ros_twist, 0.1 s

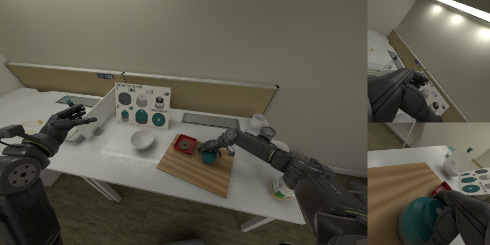R 539 -209 50, 0 -2 -100, 31 95 -2, 81, tips 12 -21 97, 18 100 98, 3 101 99, -11 101 96, -23 97 79. L 476 253 459, 67 -73 -11, -73 -68 4, 81, tips 13 10 103, 18 -89 104, 3 -89 105, -11 -90 102, -24 -88 86. Base. Camera 135 -10 718, 72 -8 -69, -11 -99 0

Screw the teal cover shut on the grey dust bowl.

right_twist: {linear: {x: 0.000, y: 0.000, z: 0.000}, angular: {x: 0.01, y: 0.03, z: 0.12}}
right_gripper: {position: 0.081}
right_thumb: {thumb_x: 0.000, thumb_y: 0.030, thumb_z: 0.020}
right_index: {index_x: 0.000, index_y: -0.035, index_z: 0.019}
right_middle: {middle_x: 0.000, middle_y: -0.040, middle_z: 0.014}
right_ring: {ring_x: 0.000, ring_y: -0.040, ring_z: 0.009}
right_little: {little_x: 0.000, little_y: -0.031, little_z: 0.020}
left_twist: {linear: {x: 0.004, y: 0.002, z: -0.002}, angular: {x: 0.00, y: 0.00, z: 0.00}}
left_gripper: {position: 0.081}
left_thumb: {thumb_x: 0.000, thumb_y: 0.000, thumb_z: 0.000}
left_index: {index_x: 0.000, index_y: 0.000, index_z: 0.000}
left_middle: {middle_x: 0.000, middle_y: 0.000, middle_z: 0.000}
left_ring: {ring_x: 0.000, ring_y: 0.000, ring_z: 0.000}
left_little: {little_x: 0.000, little_y: 0.000, little_z: 0.000}
cmd_vel: {linear: {x: 0.000, y: 0.000}, angular: {z: 0.00}}
